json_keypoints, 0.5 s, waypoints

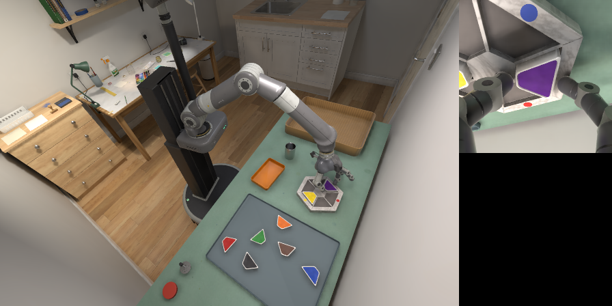R 780 -29 51, 27 -22 -94, 64 76 0, 50, tips 0 -38 176, 30 105 171, 0 36 178, -30 106 170. Base. Camera 693 -658 987, -38 53 -76, 89 42 -15
{"arm": {"points": [747.5, -1.9, 163.3, 757.4, -55.7, 50.8, 802.7, -1.9, 51.1], "thumb": [0.0, -37.8, 176.1], "index": [30.3, 105.0, 171.1], "middle": [0.0, 35.9, 178.2], "ring": [-30.3, 106.1, 170.3]}, "base": [0.0, 0.0, 0.000]}

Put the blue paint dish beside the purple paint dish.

{"arm": {"points": [747.6, -21.7, 191.6, 755.9, -77.9, 79.2, 804.8, -18.8, 79.3], "thumb": [0.0, -41.9, 176.1], "index": [30.3, 119.7, 160.8], "middle": [0.0, 38.3, 178.2], "ring": [-30.3, 119.3, 161.1]}, "base": [0.1, 0.0, 0.000]}
